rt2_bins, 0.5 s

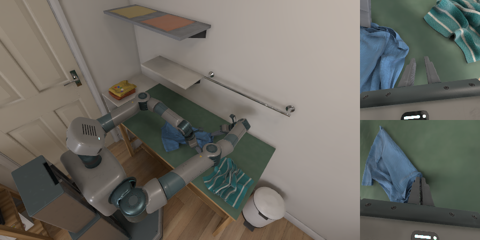R 789 -197 29, -16 62 -76, 71 -47 -53, 3. L 596 -216 37, 24 -40 -88, -63 -76 18, 26. Base. Camera 44 -499 995, 52 45 -73, 67 -75 2

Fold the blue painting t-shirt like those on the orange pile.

0 128 128 128 128 128 128 253 157 149 140 153 125 100 163 128 128 128
